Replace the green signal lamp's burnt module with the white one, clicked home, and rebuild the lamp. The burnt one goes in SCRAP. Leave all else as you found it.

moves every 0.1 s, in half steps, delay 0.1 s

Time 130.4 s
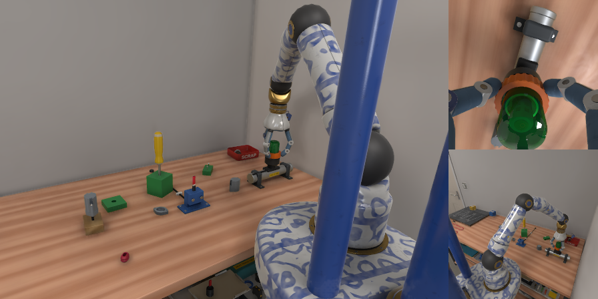C519 R551596523500600500541500409052t500465646i528517646m470516646e553490453

R498504498500494500500t500499500i501500500m499500500
R498504498498494500500t500499500i501500500m499501500
R498504498498494500500t500498500i501501500m498501500
R498502500500490500500t500498500i502501500m498501500
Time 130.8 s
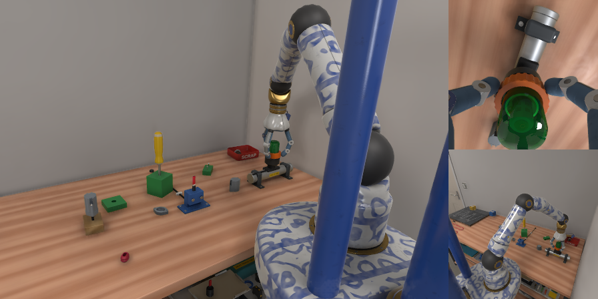C519 R551596523500600500545500411056t500463646i530518646m468517646e553491453

R500500500500480500500t500495500i506503500m496503500
R500500500500462500500t500496500i507503500
R500500500500434500500t500498500i505502500
R500498500502410500500i502501500
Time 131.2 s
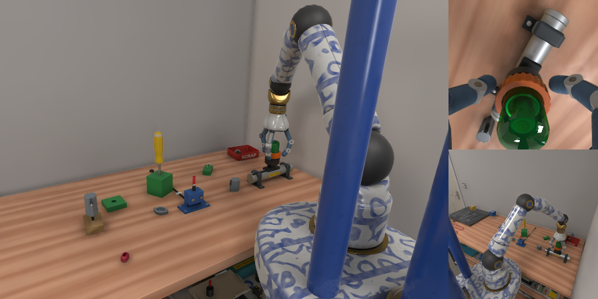C519 R551597523500600500563500422066t500458646i536520646m465520646e554491454

R500498500502398500500
R502498500502396500500
R502500500500396500500
R500500500500396498500
